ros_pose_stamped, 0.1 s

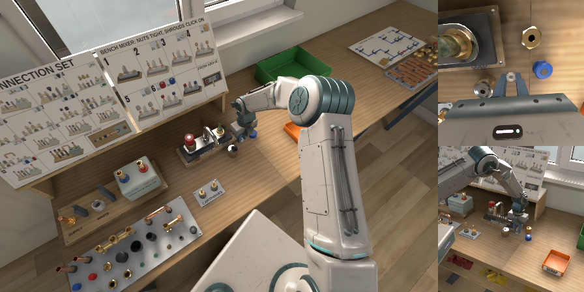R 435 458 35, 0 0 -100, 96 -27 0, 19. Base. Head 41 58. Camera -24 196 797, 40 35 -85, 66 -75 0
pose: {position: {x: 0.4347, y: 0.4580, z: 0.0352}, orientation: {x: -0.797, y: -0.604, z: 0.000, w: 0.002}}
gripper: {position: 0.0193}
base: {forward: 0.0000, left: 0.0000, turn_left: 0.000}
head: {pan: 0.718, tilt: 1.012}

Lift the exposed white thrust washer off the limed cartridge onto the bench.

pose: {position: {x: 0.4372, y: 0.4523, z: 0.0090}, orientation: {x: -0.797, y: -0.604, z: -0.001, w: 0.002}}
gripper: {position: 0.0000}
base: {forward: -0.0001, left: 0.0000, turn_left: 0.001}
head: {pan: 0.716, tilt: 1.011}
